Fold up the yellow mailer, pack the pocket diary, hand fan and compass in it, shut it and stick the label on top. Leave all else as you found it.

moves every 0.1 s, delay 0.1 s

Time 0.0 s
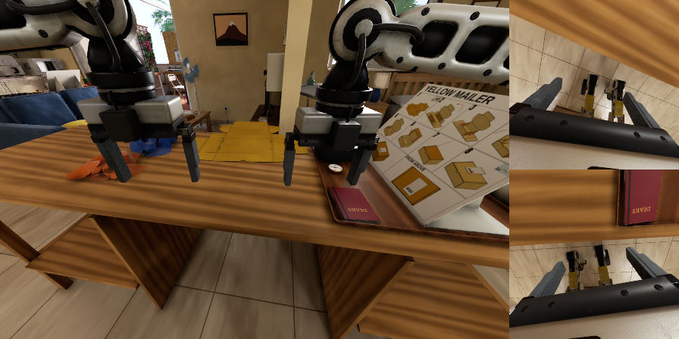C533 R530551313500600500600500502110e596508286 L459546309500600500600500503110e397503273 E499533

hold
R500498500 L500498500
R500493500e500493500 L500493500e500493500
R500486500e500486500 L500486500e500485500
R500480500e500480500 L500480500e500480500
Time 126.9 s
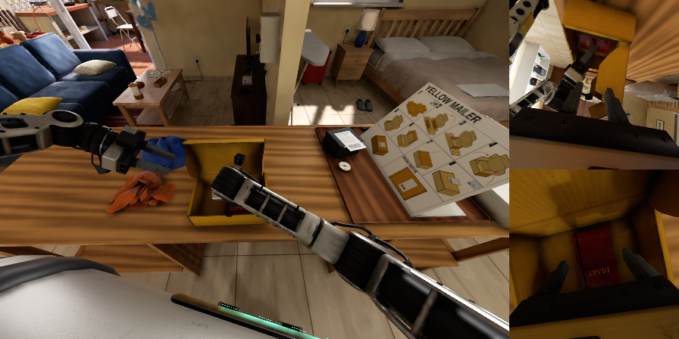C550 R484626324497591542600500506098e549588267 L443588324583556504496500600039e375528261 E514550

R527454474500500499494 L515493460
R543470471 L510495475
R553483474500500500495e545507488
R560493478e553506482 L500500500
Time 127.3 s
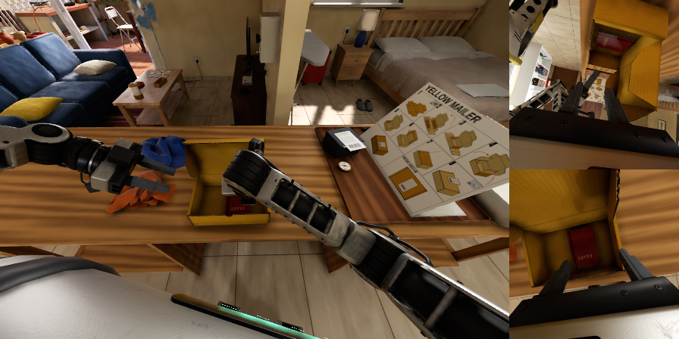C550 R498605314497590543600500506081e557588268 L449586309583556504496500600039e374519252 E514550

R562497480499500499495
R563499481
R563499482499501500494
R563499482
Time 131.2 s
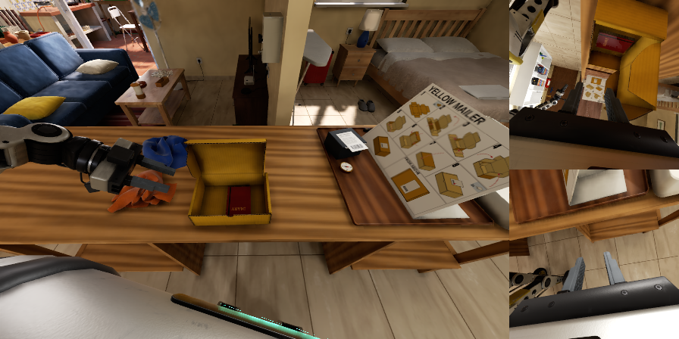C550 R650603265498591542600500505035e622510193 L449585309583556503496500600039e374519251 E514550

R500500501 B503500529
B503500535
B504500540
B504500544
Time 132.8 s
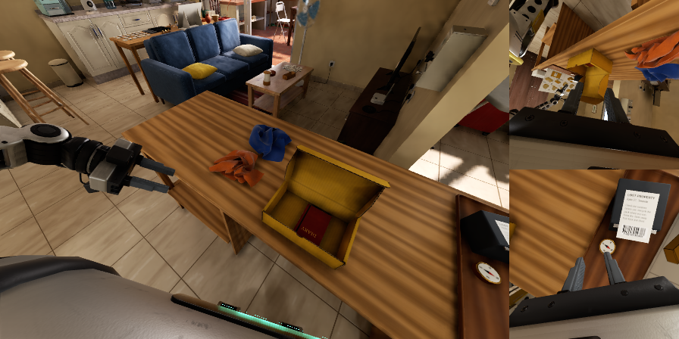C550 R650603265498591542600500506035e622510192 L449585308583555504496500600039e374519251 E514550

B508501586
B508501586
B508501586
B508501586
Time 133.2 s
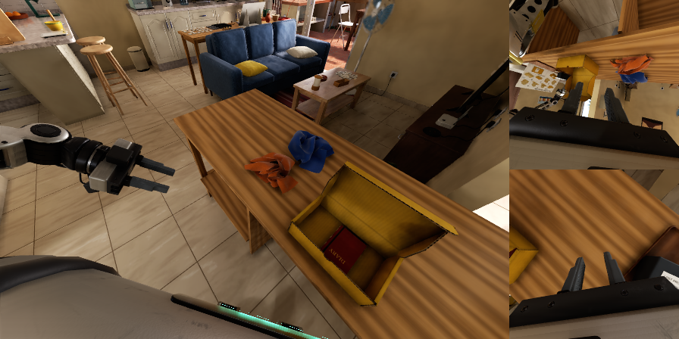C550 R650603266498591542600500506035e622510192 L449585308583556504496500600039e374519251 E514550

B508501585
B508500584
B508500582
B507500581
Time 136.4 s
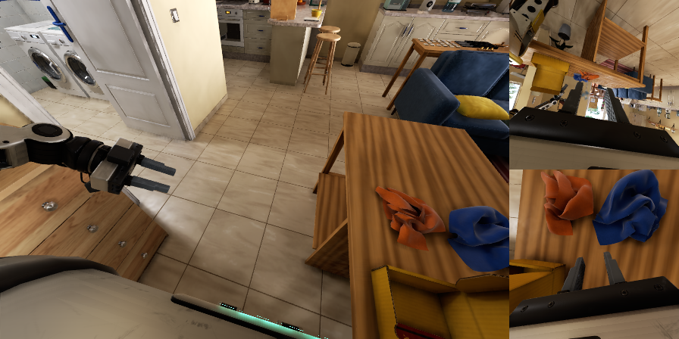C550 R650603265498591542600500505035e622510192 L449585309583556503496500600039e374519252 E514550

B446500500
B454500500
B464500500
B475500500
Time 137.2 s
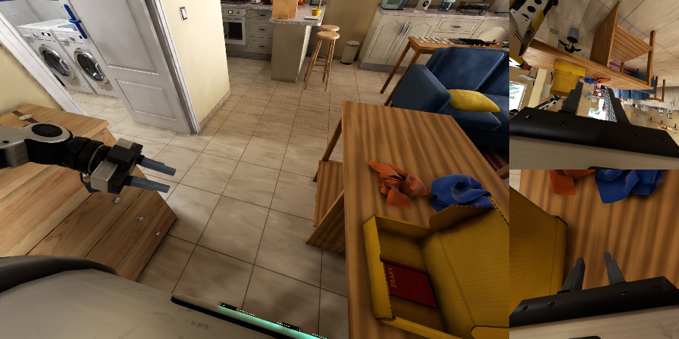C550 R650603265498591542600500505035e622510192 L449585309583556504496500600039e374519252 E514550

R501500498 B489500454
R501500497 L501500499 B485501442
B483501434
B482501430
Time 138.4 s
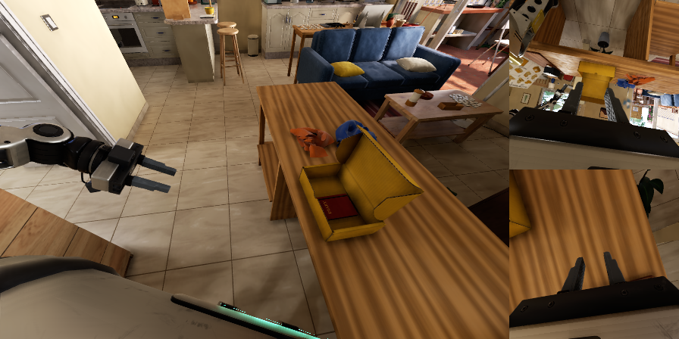C550 R650603265498590543600500505035e622510192 L450585309583556503496500600039e374519252 E514550

hold
hold
hold
R517506476494511497494
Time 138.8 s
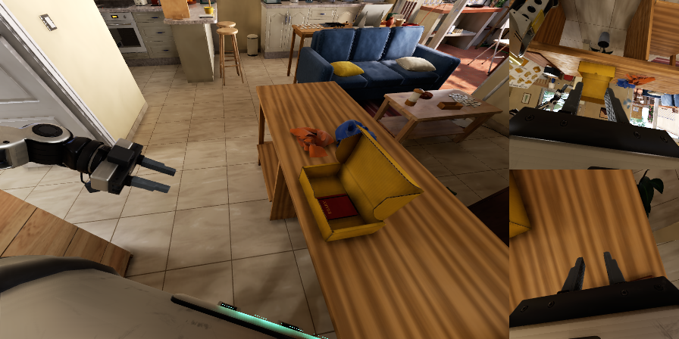C550 R650603265498591542600500505035e622510192 L449585308583556503496500600039e374519251 E514550

R533511453487523495489
R539513443484527494500
R539513442484527493494
R538513441485527493500
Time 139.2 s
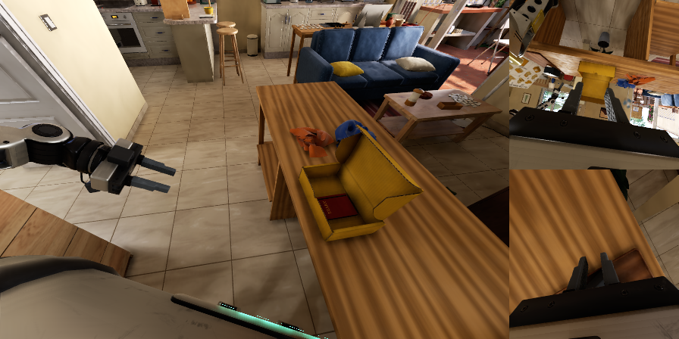C550 R659606252510595530599494484024e621504195 L449585309583556503496500600039e374519252 E514550

R537513441485527493495e507497527
R535514441484527494500
R534515441484527494495
R533515440484527493500
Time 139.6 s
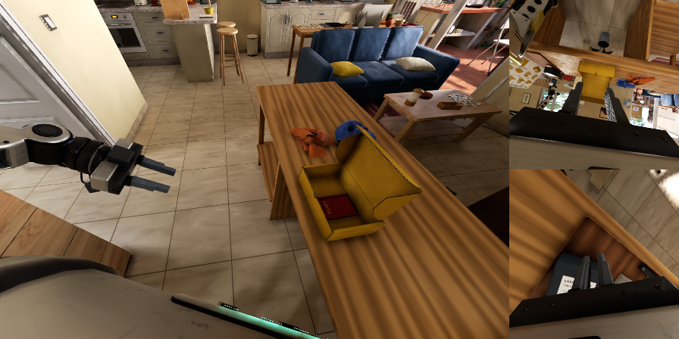C550 R677613224527596496581475447013e623503205 L449586309583556503496500600039e374519251 E514550

R531516439484527493494
R529518440484527493500
R526520441485526494500
R521523443489520495500
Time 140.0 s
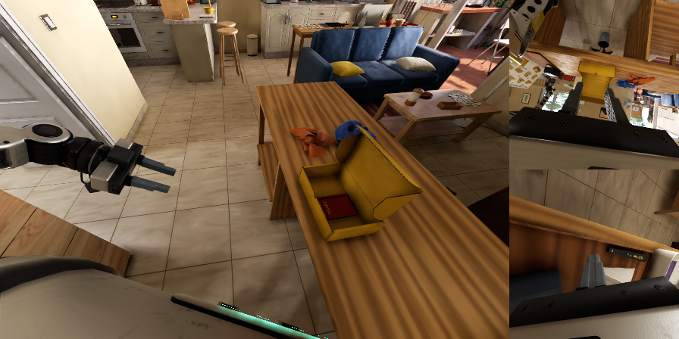C550 R690618202529590467556456430000e628518208 L449586309583556503496500600039e374519251 E514550

R517525447493512497500
R509518465496505499500
R502508486
hold
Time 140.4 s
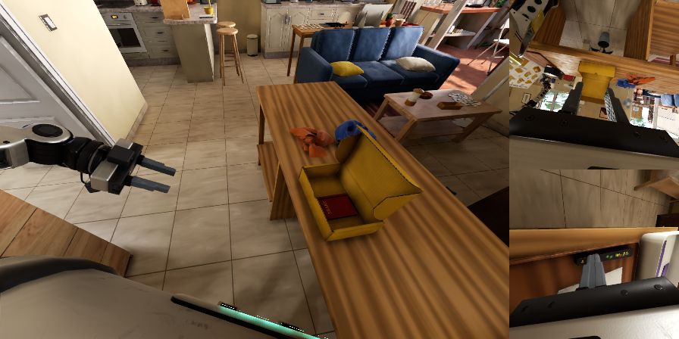C550 R699628178523582448534443425000e628541204 L449585309583556503496500600039e374519252 E514550

hold
hold
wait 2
R500501501
R500501501
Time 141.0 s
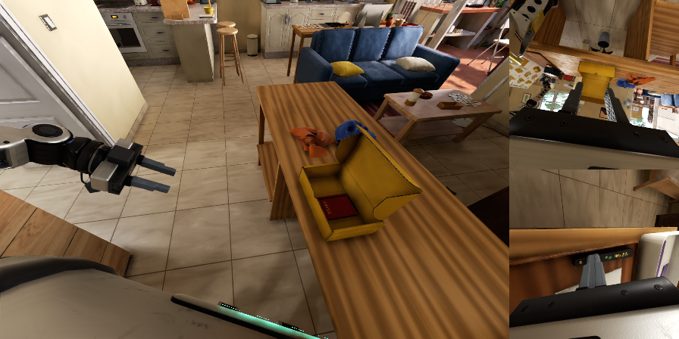C550 R699629177524582448534443425000e628541203 L449586309583556503496500600039e374519251 E514550

hold
hold
R496504497
R493509494
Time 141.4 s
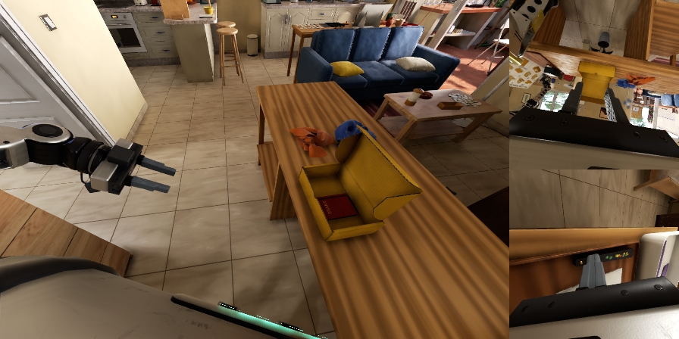C550 R699629178524582448534443425000e628541203 L449586309583556503496500600039e374519251 E514550

R495512495
R498511498
R499506500500501500500
hold
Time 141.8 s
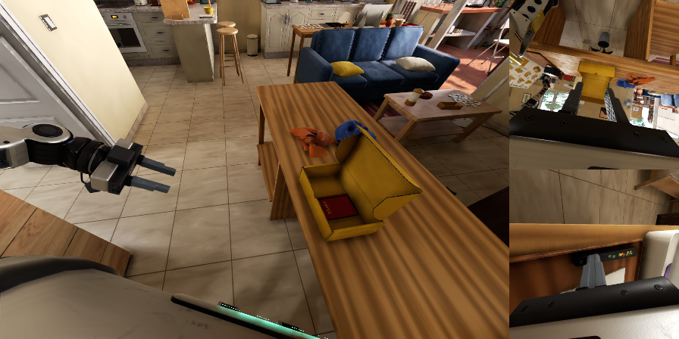C550 R697633176524582448534443425000e627544203 L449586309583556503496500600039e374519251 E514550

R500503500500500500500
hold
hold
R499504502502500501500
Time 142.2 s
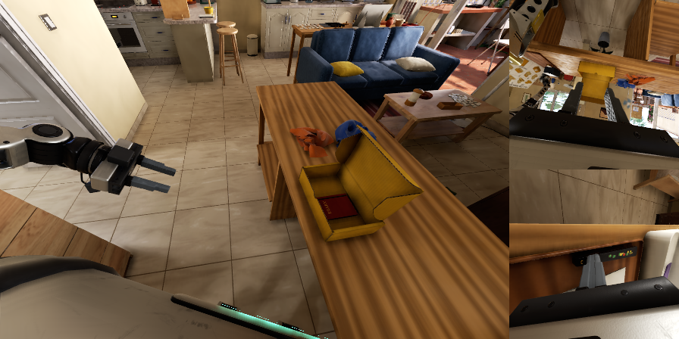C550 R698633176524582447533442426000e627544203 L449586309583555503496500600039e374519251 E514550

R498504505504499502500
R495505512507498504500
R492505517510497505500
R490505521514496507500
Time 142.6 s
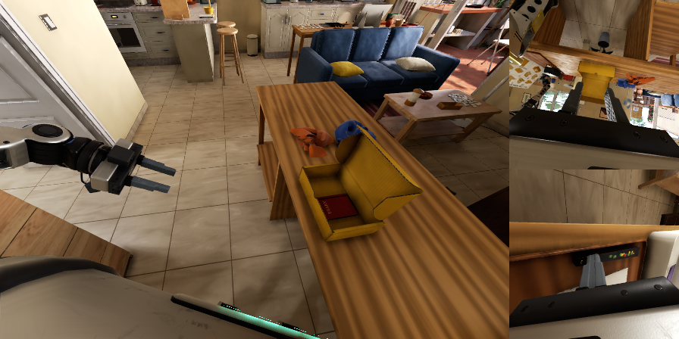C550 R697633178522585452536447423000e628542203 L449586309583555503496500600039e374519251 E514550

R489506525516495509500
R487506528517495510500
R486506529518495510500
R486506529516495508500
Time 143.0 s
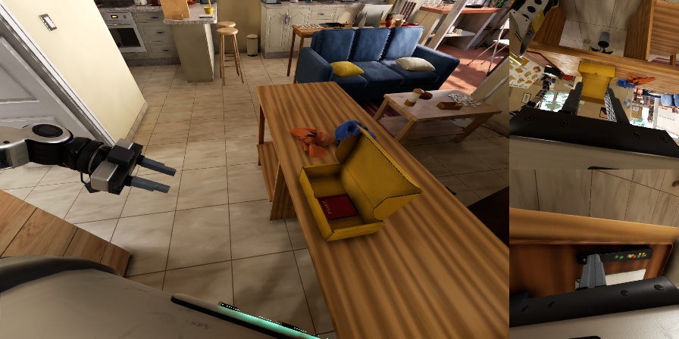C550 R693633188515595472546468417000e629536204 L449586309583555503496500600039e374519252 E514550

R486506530513496507500
R486505529508498505500
R485505530
R485504530
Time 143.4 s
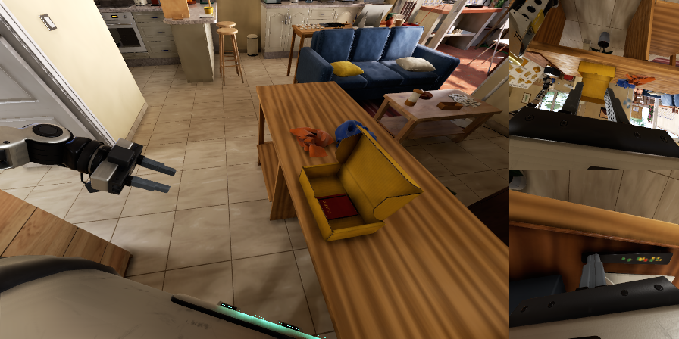C550 R688634200506599490553488416000e629533205 L449586309583555503496500600039e374519252 E514550

R486504528
R489504523
R492504517
R495504509
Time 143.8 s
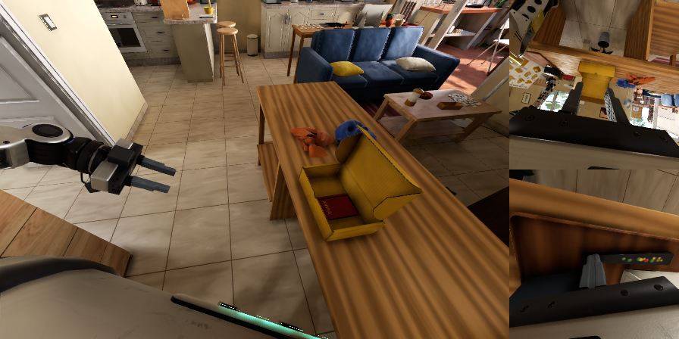C550 R682634211506599491553489416000e629528207 L449586309583555503496500600039e374519252 E514550

R497502504
R497493502
R499483500
R500484500
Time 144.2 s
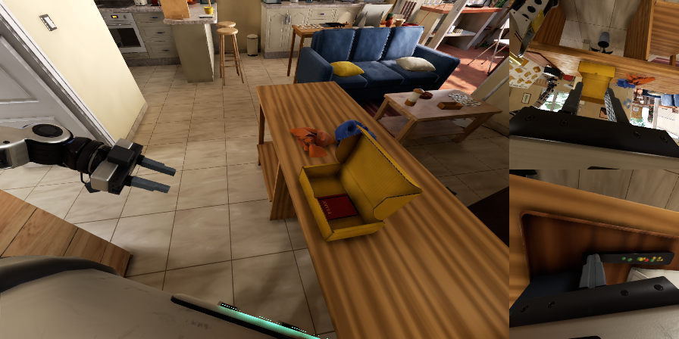C550 R681633213505599491553490416000e629526208 L449586309583556503496500600039e374519251 E514550

R500493500
hold
hold
R501491499500519497510e498490501
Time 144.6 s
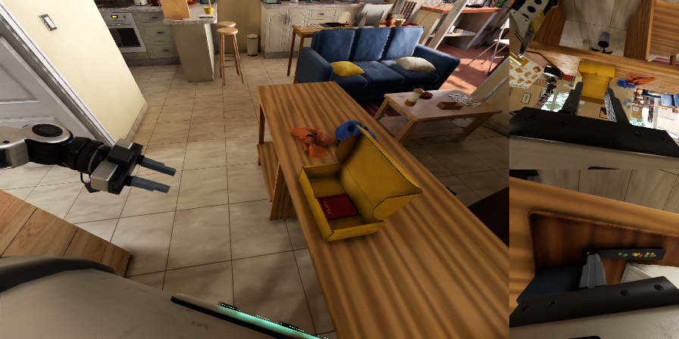C550 R681629213505599491553490416000e629522209 L449585309583556503496500600039e374519251 E514550

R501481497499538493516e497481501
R503477493499545492500e496480498
R503480489500545492508e496484497
R505484485500545492500e497489497
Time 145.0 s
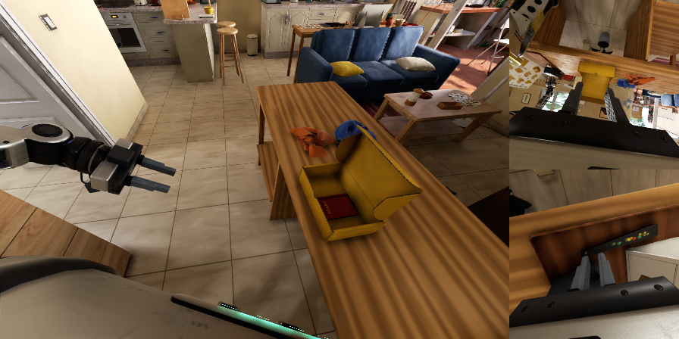C550 R682623212509599488511487402016e628516209 L449586308583556503496500600039e374519251 E514550

R505488481500546492508e498494498
R506494478500546492500e500501497
R506500478500546492508
R505509482500545492500
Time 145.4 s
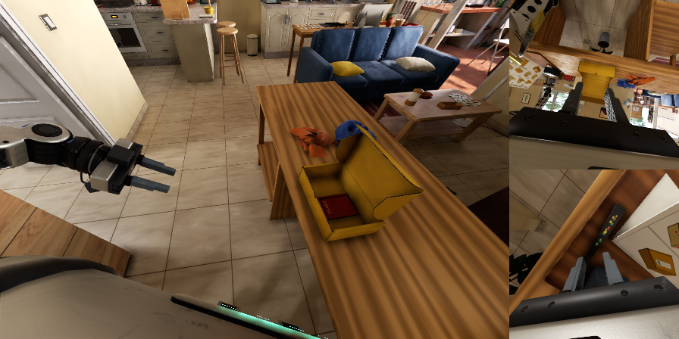C550 R683617205510598482453489413032e627513208 L449585308583556503496500600039e374519251 E514550

R503516486500543492503
R502520491500534494500
R501520495499523496500
R500514498499512498500
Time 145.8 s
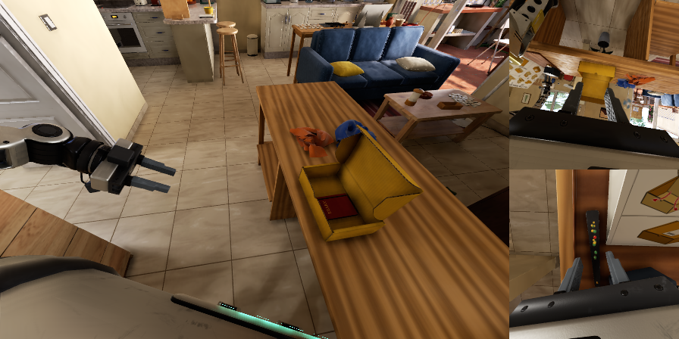C550 R685622198508597477409498459043e629521208 L449585309583556503496500600039e374519251 E514550

hold
hold
hold
hold
hold
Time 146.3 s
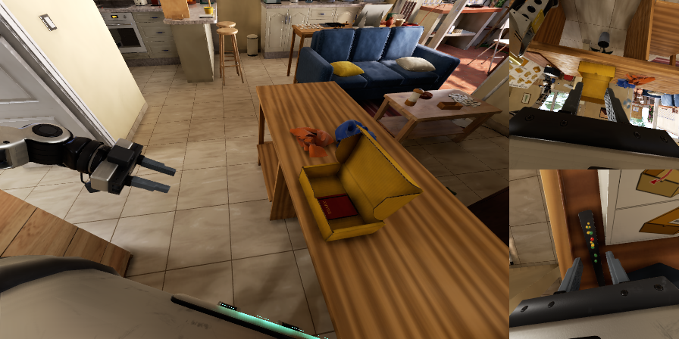C550 R686626197507597475404500474043e629524208 L449586309583556503496500600039e374519251 E514550

R499510504500500500493
R499520506
R499522504
R500517501
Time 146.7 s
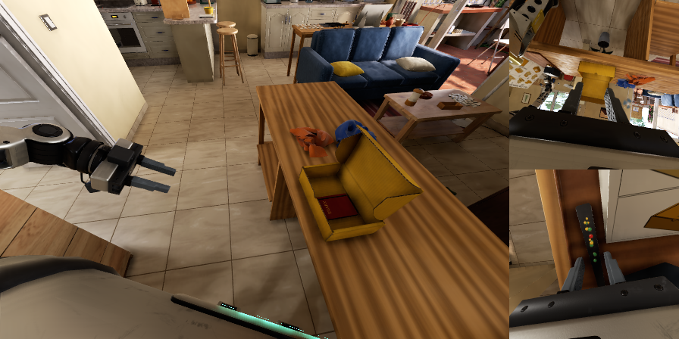C550 R685632199506597475404499474036e629529206 L449586309583556503496500600039e374519251 E514550

R499513501
R499509501
R500505500
hold
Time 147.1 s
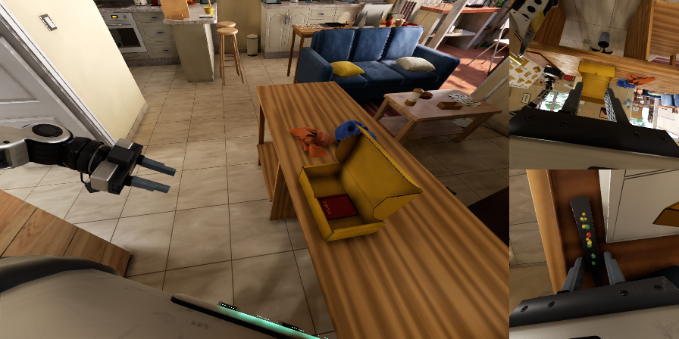C550 R685637199506597475404499474036e629535205 L449586309583556503496500600039e374519251 E514550

hold
R500500501501500500464
hold
hold
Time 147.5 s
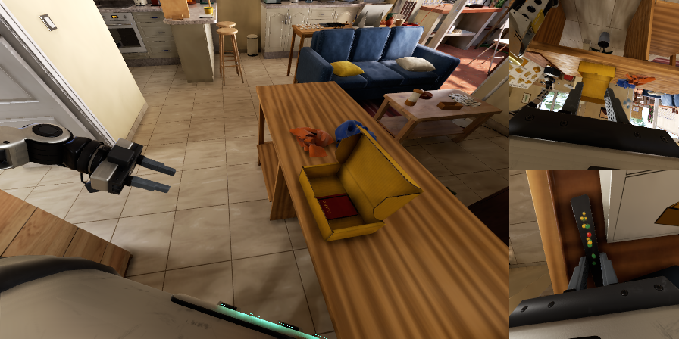C550 R685637199506597475404500474023e629535204 L449586309583556503496500600039e374519251 E514550

hold
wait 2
R500494500
R500486500
R500476500
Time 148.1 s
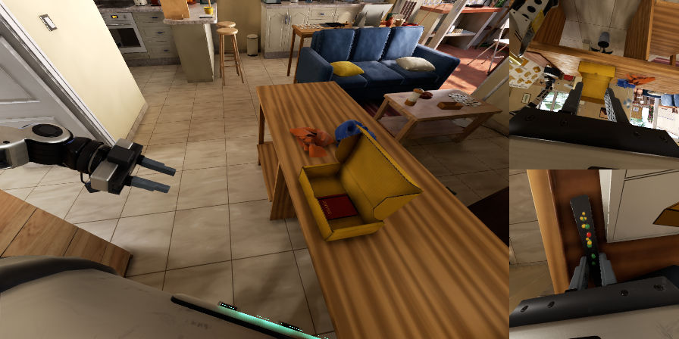C550 R685635199507597476404500473020e629534205 L449585309583556503496500600039e374519251 E514550

R499468500
R499456507
R497449517
R492451528
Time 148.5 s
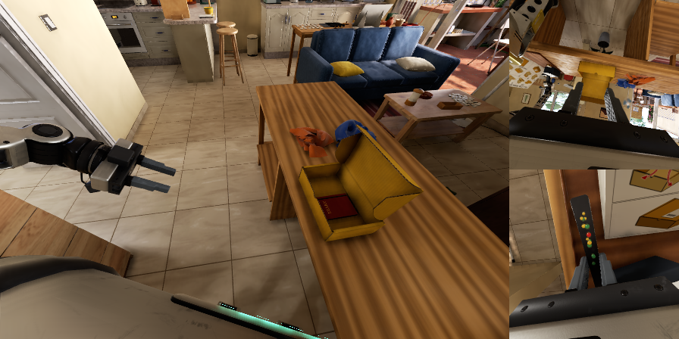C550 R685620201507597476404500473020e629520209 L449585309583556503496500600039e374519252 E514550

R487458538
R485469547
R484479547
R489489531
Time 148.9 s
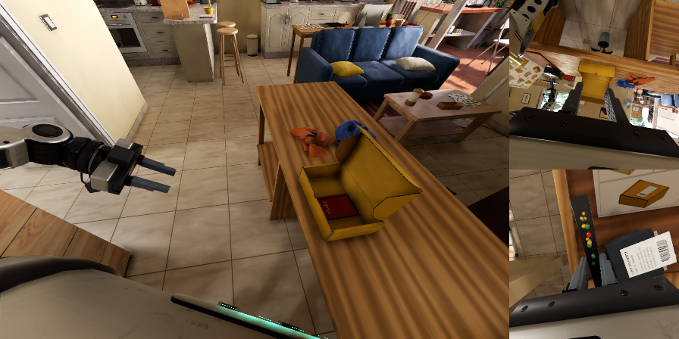C550 R679603218507597475404500473020e625502217 L449586309583556503496500600039e374519251 E514550

R496496511500500500500
hold
hold
hold
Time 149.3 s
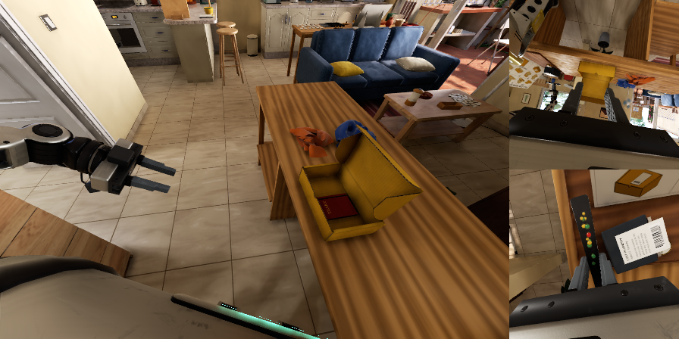C550 R677601224507597475404500473020e623499220 L449585309583556503496500600039e374519252 E514550

hold
R500500500500499500500
R499500501500497500500
R498500502499492501500
R496499503499486501500
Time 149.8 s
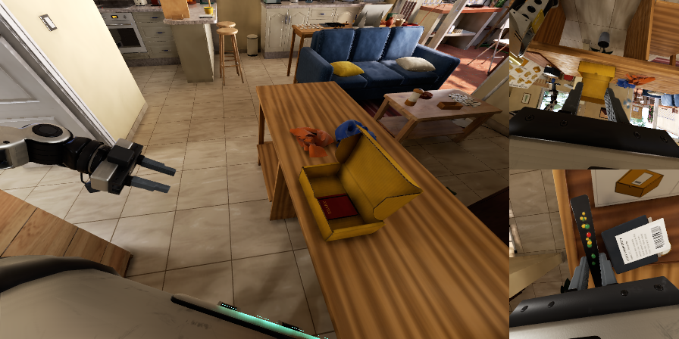C550 R677602224507597475404500472020e623499220 L449586309583556503496500600039e374519251 E514550

R494499505500479501500
R492500506500473501500
R490500508499466502500
R488499511498460502500
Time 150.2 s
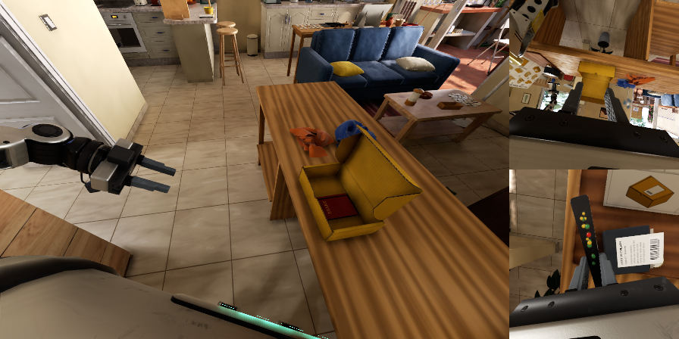C550 R674601226513597478417498445020e622496218 L449586309583556503496500600039e374519251 E514550

R486499515497455502500
R484499517497450502500
R483498520497446501500e493492483
R481497522497445501500e493494479
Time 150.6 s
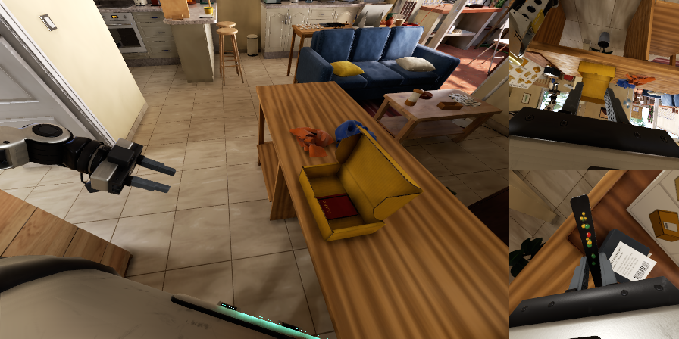C550 R668601231523596486469493405020e619491215 L449586308583556503496500600039e374519251 E514550

R481496523497446500500e494497477
R482496523497449499500e496501475
R483496522498454499500e497506474
R485495520498459499500e498508475
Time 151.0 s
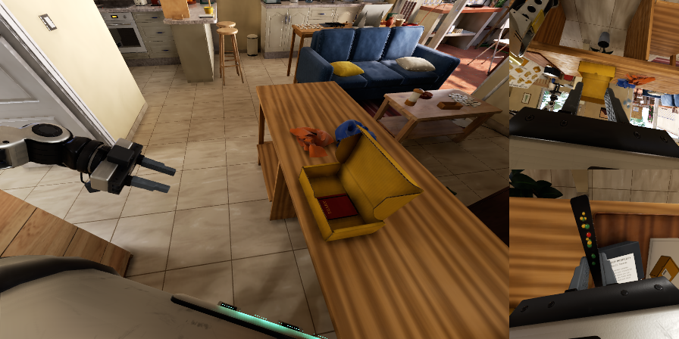C550 R660599241528596503547489413020e616490205 L449585308583556503496500600039e374519251 E514550

R486495518498462499500e499510476
R486495517499466498500e499511479
R487495516499469498500e499512481
R487495515499471499500e499511483
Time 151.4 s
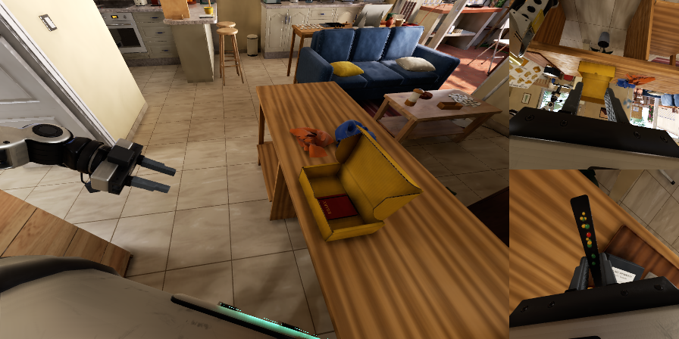C550 R654597249525595516587485453020e616494195 L449586309583556503496500600039e374519252 E514550

R488495514500473499500e500511486
R489495513500476498500e500510488
R490495511500479498500e500510491
R491495510500481499500e500509493
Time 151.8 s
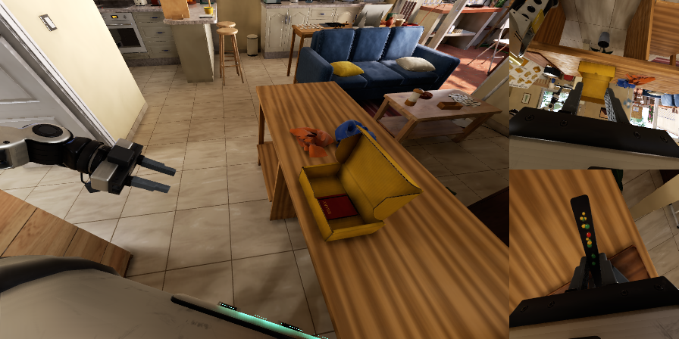C550 R648595255519595524598483491020e616499189 L449586309583556503496500600039e374519252 E514550

R492496509500483500500e501508494
R494496507500486499500e501507496
R496497505500490499500e501505497
R496498504500493500500e501504498
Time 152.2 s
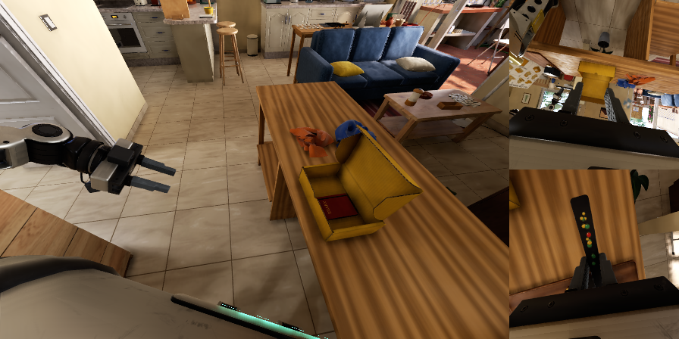C550 R645593259514595528597481516020e616502186 L449585309583556503496500600039e374519251 E514550

R498499502500496500500
hold
hold
hold
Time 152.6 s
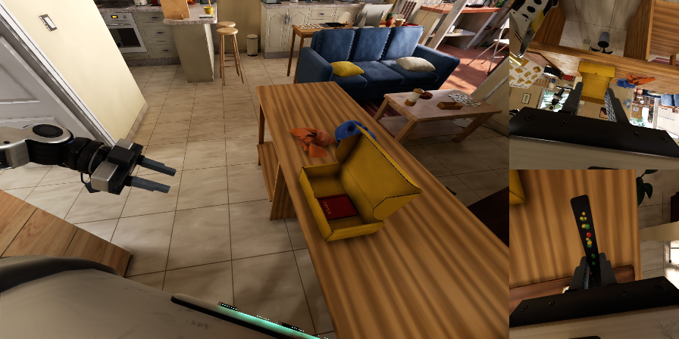C550 R644593260512595529596481522020e616504186 L449586309583556503496500600039e374519252 E514550

hold
hold
R500499500
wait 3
B501500505
B503500517
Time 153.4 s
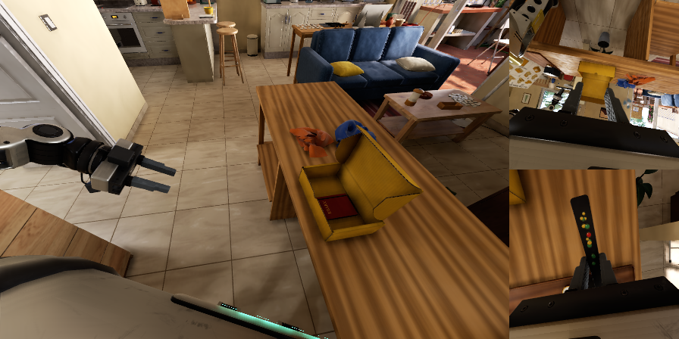C550 R644593260512595529596481522020e616503185 L449586309583556503496500600039e374519252 E514550

B507500532
L499500500 B510500547
R500500502 B512501559
B513501567
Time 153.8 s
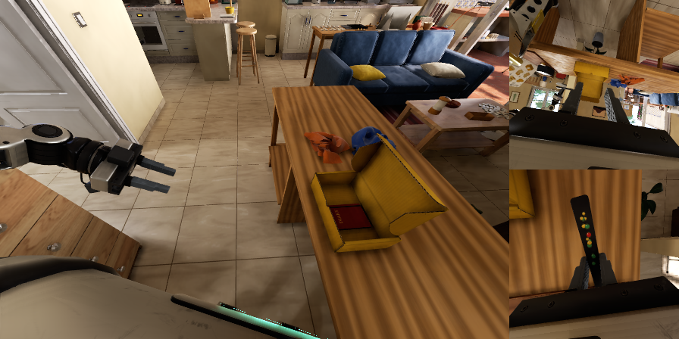C550 R644593260512595529596481522020e615503182 L449586308583556504496500600039e375519254 E514550

R499500501 B514501570
B514501569
B513501565
B511501556
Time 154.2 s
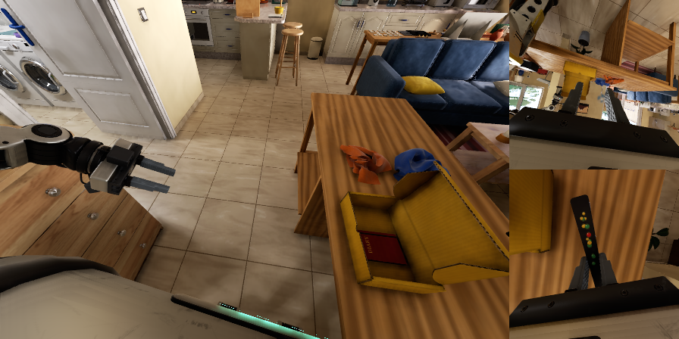C550 R644593260512595529596481522020e615504182 L449586308583556504496500600039e375519254 E514550

B509500543
B506500528
R501500498 B503500513
L501500500 B506500503
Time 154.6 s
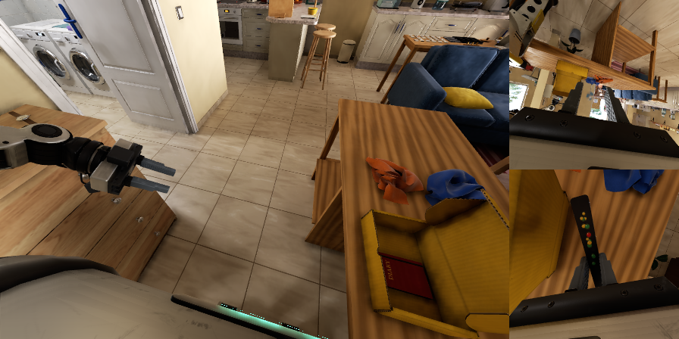C550 R644593260512595529596481522020e616504185 L449586308583556503496500600039e374519252 E514550

R500499498 B516500499
B530500499
B543500500
B553500501
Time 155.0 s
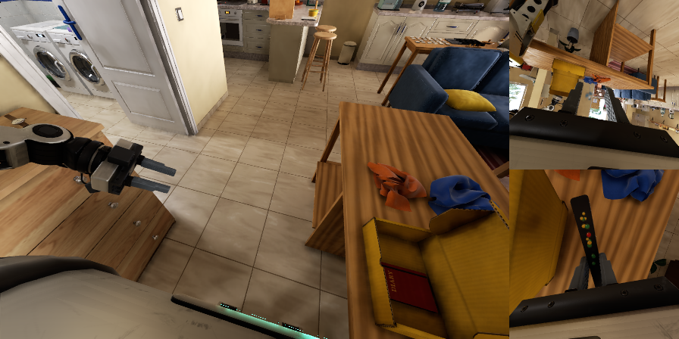C550 R644593260512595529596481522020e616503183 L449586309583556504496500600039e374519250 E514550

B559500501
B562500500
B563500500
B561500500
